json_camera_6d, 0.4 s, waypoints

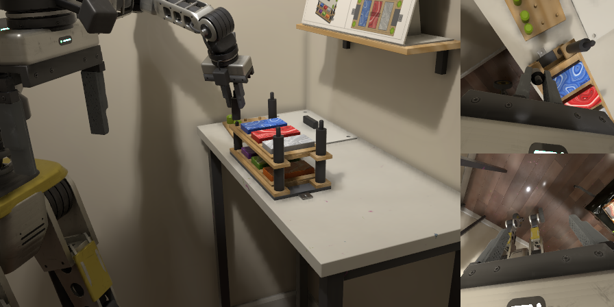R -177 -13 520, 5 93 37, -37 36 -86, 110. L 13 -127 1199, 21 75 63, 89 12 -43, 21. Base. Camera 465, -5 -93 -37
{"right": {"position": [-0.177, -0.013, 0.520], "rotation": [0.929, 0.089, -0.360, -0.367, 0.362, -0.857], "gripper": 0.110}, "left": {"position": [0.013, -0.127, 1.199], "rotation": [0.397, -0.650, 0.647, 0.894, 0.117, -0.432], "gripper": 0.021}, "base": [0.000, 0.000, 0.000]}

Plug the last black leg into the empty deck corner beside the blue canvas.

{"right": {"position": [-0.177, -0.013, 0.520], "rotation": [0.928, 0.089, -0.360, -0.367, 0.362, -0.857], "gripper": 0.110}, "left": {"position": [0.014, -0.123, 1.200], "rotation": [0.396, -0.650, 0.648, 0.895, 0.116, -0.431], "gripper": 0.013}, "base": [0.000, 0.000, 0.000]}
